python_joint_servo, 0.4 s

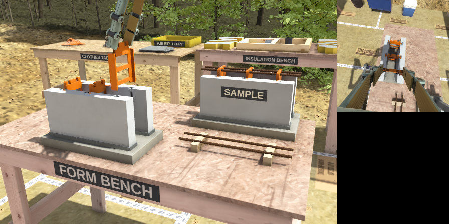R joints 30 45 89 -157 -29 131, 908 -426 1071, 38 0 -93, 1 -100 0, 74. Torso joints 221. Base. Camera 336 414 1185, 42 -84 -33, -90 -44 -3
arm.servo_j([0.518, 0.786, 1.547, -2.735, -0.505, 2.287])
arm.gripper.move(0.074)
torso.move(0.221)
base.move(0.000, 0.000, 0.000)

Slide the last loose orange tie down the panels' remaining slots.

arm.servo_j([0.520, 0.795, 1.565, -2.697, -0.478, 2.247])
arm.gripper.move(0.063)
